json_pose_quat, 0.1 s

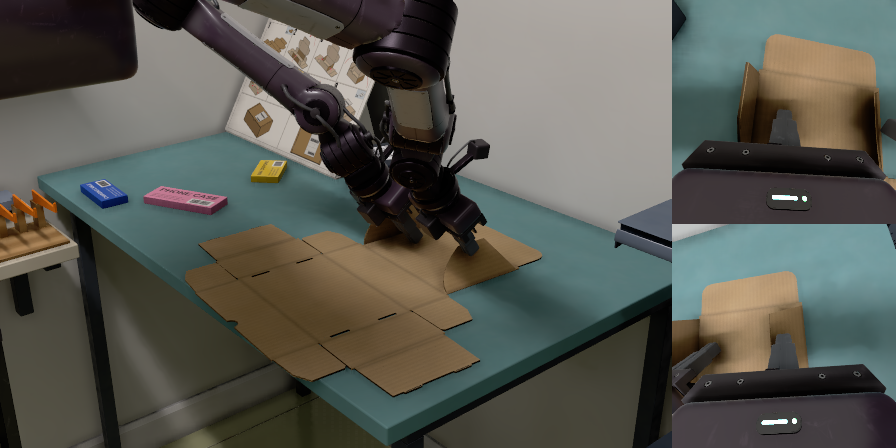R 635 -77 51, 57 8 -82, 0 -99 -10, 0. L 637 62 18, 58 -8 -81, 1 -99 10, 0. Base. Camera -221 -1006 635, 50 77 -40, 83 -56 -2
{"right": {"position": [0.635, -0.077, 0.051], "rotation": [0.047, -0.953, 0.017, -0.300], "gripper": 0.000}, "left": {"position": [0.637, 0.062, 0.018], "rotation": [0.047, 0.951, 0.021, 0.305], "gripper": 0.000}, "base": [0.000, 0.000, 0.000]}

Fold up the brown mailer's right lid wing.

{"right": {"position": [0.634, -0.075, 0.087], "rotation": [0.047, -0.953, 0.018, -0.299]}, "left": {"position": [0.636, 0.062, 0.017], "rotation": [0.048, 0.952, 0.020, 0.301], "gripper": 0.001}}
